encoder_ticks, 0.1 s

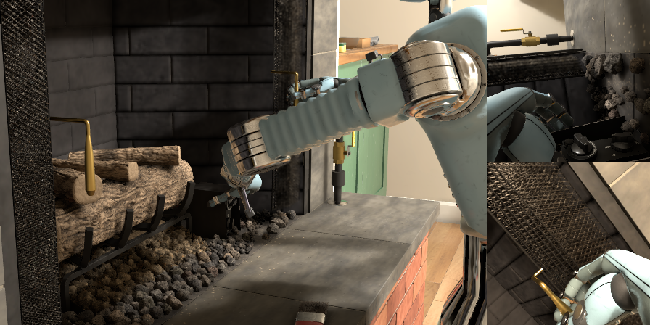R joints 2 42 38 137 40 -43 97, 573 -356 347, 66 72 -21, 74 -67 1, 0, tips 15 80 125, 23 91 126, 7 96 127, -11 101 122, -28 95 106. L joints 92 16 -82 59 45 -4 -34, 710 -267 99, 81 -13 -57, 16 99 0, 108, tips 16 -23 126, 25 -155 127, 6 -155 127, -11 -156 122, -28 -156 103. Torso joints 93. Camera -17 1281 548, 40 -89 -21, -91 -40 0
2072,2521,2481,3610,2504,1560,3154,0,15,80,125,23,91,126,7,96,127,-11,101,122,-28,95,106,3097,2229,1119,2714,2562,1999,1665,108,16,-23,126,25,-155,127,6,-155,127,-11,-156,122,-28,-156,103,93

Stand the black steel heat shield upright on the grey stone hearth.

2069,2522,2484,3610,2509,1560,3156,0,18,90,121,23,87,124,6,90,124,-11,96,122,-28,96,106,3141,2199,1022,2630,2618,2074,1700,108,16,-23,126,25,-155,127,6,-155,127,-11,-156,122,-28,-156,103,93
